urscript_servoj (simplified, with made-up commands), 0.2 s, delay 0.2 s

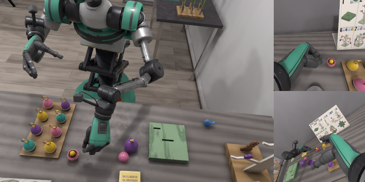R joints 52 23 -19 137 30 -79 97, 537 -32 250, 36 87 -33, 93 -37 2, 96, tips 15 -12 123, 21 106 124, 4 106 125, -13 107 122, -28 104 102. L joints 78 32 -39 80 40 -72 66, 754 184 90, 23 -45 -86, -89 -46 1, 0, tips 15 -40 124, 16 -55 126, 6 -44 74, -10 -40 66, -21 -39 59. Torso joints 115. Camera 979 367 750, -63 -7 -77, -21 97 9
right: servoj([0.9131, 0.4068, -0.3312, 2.3937, 0.5176, -1.3798, 1.6957])
right: rq_move(0)
right: set_thumb([0.015, -0.012, 0.123])
right: set_index([0.021, 0.106, 0.124])
right: set_middle([0.004, 0.106, 0.125])
right: set_ring([-0.013, 0.107, 0.122])
right: set_little([-0.028, 0.104, 0.102])
left: servoj([1.3655, 0.5566, -0.6861, 1.3923, 0.6904, -1.2541, 1.1449])
left: rq_move(255)
left: set_thumb([0.015, -0.040, 0.124])
left: set_index([0.016, -0.055, 0.126])
left: set_middle([0.006, -0.044, 0.074])
left: set_ring([-0.010, -0.040, 0.066])
left: set_little([-0.021, -0.039, 0.059])
set_torso([0.115])

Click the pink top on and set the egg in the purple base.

left: servoj([1.3607, 0.6021, -0.6710, 1.4099, 0.7027, -1.2888, 1.1243])
left: rq_move(186)
left: set_thumb([0.015, -0.016, 0.124])
left: set_index([0.015, -0.077, 0.126])
left: set_little([-0.022, -0.040, 0.059])
